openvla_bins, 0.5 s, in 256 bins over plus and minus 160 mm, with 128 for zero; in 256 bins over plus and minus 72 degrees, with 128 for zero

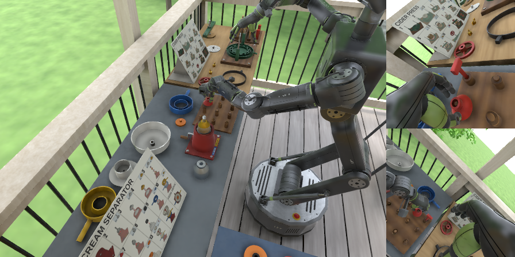R 259 -453 1230, 2 70 71, -99 -9 11, 96, tips 15 -12 123, 21 106 124, 4 106 125, -13 107 122, -28 104 102. L 90 -184 1421, -1 64 76, 43 69 -58, 38, tips 15 -20 124, 24 -73 125, 6 -73 126, -10 -40 66, -22 -39 59. Base. Camera 964, -1 -69 -72

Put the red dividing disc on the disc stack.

128 128 128 128 128 128 255 128 128 128 128 128 128 128 128 128 128 128 128 128 128 128 128 133 132 128 128 128 100 128 128 128 128 128 128 128 128 128 128 128 128 128 128 128 128 128 128
